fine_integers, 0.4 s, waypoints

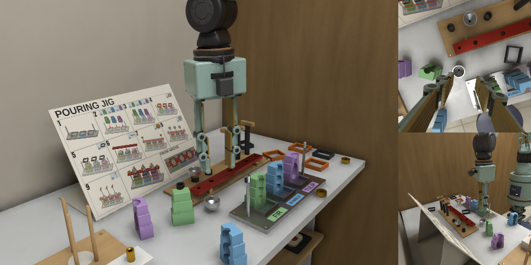R 786 163 142, -1 -2 -100, -42 -91 2, 51. Camera 323 697 456, 66 -68 -32, -72 -69 -3
78570,16257,14235,30481,-6760,-114,5129

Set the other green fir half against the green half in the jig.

81024,26337,12709,30170,-8833,-25,5129
